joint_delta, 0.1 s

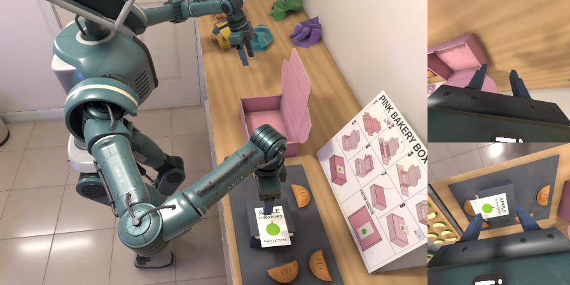R joints 70 72 -60 106 86 -100 31, 428 -382 180, 4 0 -100, 0 100 0, 72. L joints 61 52 -48 111 72 -94 19, 486 224 179, 29 -17 -94, 50 87 0, 50. Torso joints 376. Base. Camera 275 -842 917, 4 67 -74, 100 -10 -3

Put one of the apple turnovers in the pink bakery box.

R487497496523485524526500 B500500500
